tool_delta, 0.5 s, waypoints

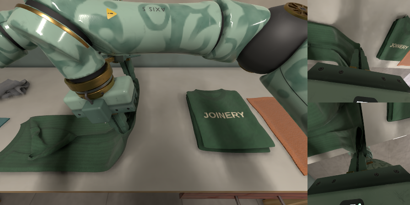R -74 254 172, 18 98 -1, 98 -18 -1, 3. L -78 251 379, 19 98 0, 98 -19 2, 4. Base. Head 0 45. Camera 1291, 0 71 71, 100 0 0

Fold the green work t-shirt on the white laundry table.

R500500500500500500498 L500500500500500500496 B500522500 E500501
